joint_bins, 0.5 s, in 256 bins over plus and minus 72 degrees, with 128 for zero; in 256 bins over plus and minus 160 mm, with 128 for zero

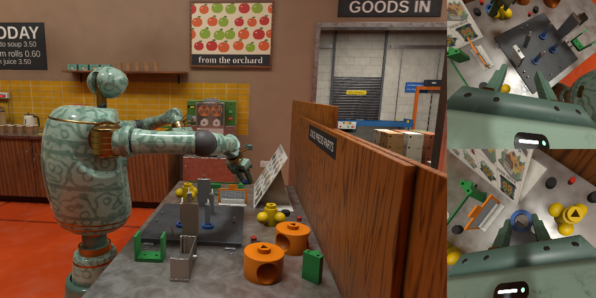R joints 96 28 -100 80 -127 63 23, 649 -118 1030, 52 18 -84, 35 -94 2, 42. L joints 83 50 -66 118 -106 77 -31, 446 91 1147, 17 -64 -75, -96 -27 0, 58. Torso joints 375. Base. Camera -41 -1369 1418, 41 90 -17, 91 -41 2

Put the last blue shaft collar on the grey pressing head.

133 154 127 176 128 129 120 74 128 128 128 128 128 128 128 133 128 128 128 128
